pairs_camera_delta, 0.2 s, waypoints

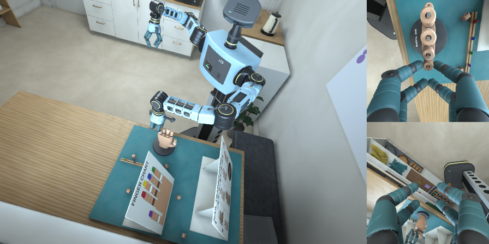R -207 -521 1247, -22 74 64, 87 -15 47, 31, tips 19 -24 131, 19 24 131, -19 23 131, -19 -24 131. L -145 28 1043, -15 59 80, -34 73 -60, 15, tips 18 16 131, 19 -15 131, -19 -7 128, -19 8 128. Base. Camera 1051, 15 -60 -79

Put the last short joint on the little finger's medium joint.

R: rotation rx=+0.0 ry=-0.1 rz=+0.1 grip=+1 thumb thumb_x=+0 thumb_y=-1 thumb_z=+0 index index_x=+0 index_y=+0 index_z=+0 middle middle_x=+0 middle_y=+0 middle_z=+0 ring ring_x=+0 ring_y=+0 ring_z=+0 | L: position x=+0 y=+0 z=+0 grip=+10 thumb thumb_x=+0 thumb_y=+7 thumb_z=+0 index index_x=+0 index_y=-8 index_z=+0 middle middle_x=+0 middle_y=-9 middle_z=+1 ring ring_x=+0 ring_y=+9 ring_z=+1 | base forward=+0 left=+0 turn_left=+0.0
